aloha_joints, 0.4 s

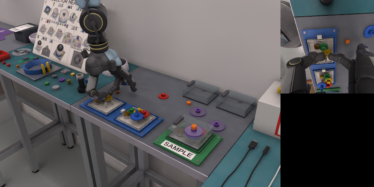R joints 32 42 -5 129 34 7 -40, 454 -294 837, 4 -3 -100, 87 -49 5, 6, tips 0 -17 158, 30 102 174, 0 12 160, -30 95 176. Torso joints 581. Camera -315 -661 1348, 81 26 -52, 28 -96 -5
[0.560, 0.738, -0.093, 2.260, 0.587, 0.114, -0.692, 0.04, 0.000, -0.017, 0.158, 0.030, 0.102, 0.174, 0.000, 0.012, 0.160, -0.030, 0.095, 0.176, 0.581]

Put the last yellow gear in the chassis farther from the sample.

[0.561, 0.739, -0.091, 2.259, 0.587, 0.113, -0.693, 0.07, 0.000, -0.020, 0.158, 0.030, 0.107, 0.171, 0.000, 0.016, 0.160, -0.030, 0.101, 0.173, 0.581]
